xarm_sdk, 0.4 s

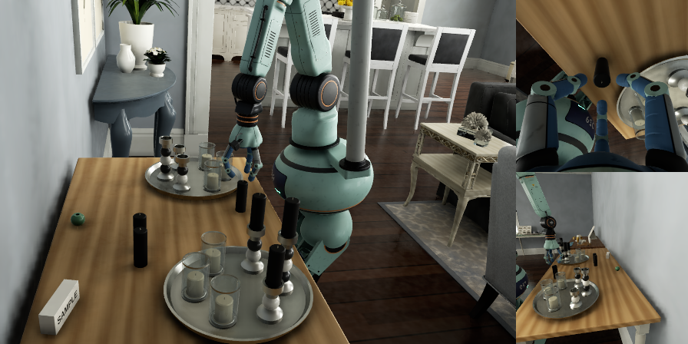R 212 134 125, -1 -1 -100, 50 -87 0, 50, tips 0 -33 147, 28 16 147, -28 16 147. Base. Camera 488 1328 650, -24 -89 -39, -97 22 9
arm.set_servo_cartesian([212.2, 133.7, 125.5, -180.0, 0.9, 29.9])
arm.set_gripper_position(296)
arm.move_thumb(0.0, -33.4, 146.5)
arm.move_index(28.1, 16.4, 146.8)
arm.move_middle(-28.0, 16.3, 146.9)
base.move(0.0, 0.0, 0.0)

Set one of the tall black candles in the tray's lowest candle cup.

arm.set_servo_cartesian([212.6, 133.7, 94.5, -180.4, 4.2, 30.3])
arm.set_gripper_position(298)
arm.move_thumb(0.0, -33.6, 146.6)
arm.move_index(28.3, 16.6, 146.9)
arm.move_middle(-28.3, 16.5, 147.0)
base.move(-0.2, 0.2, 0.0)
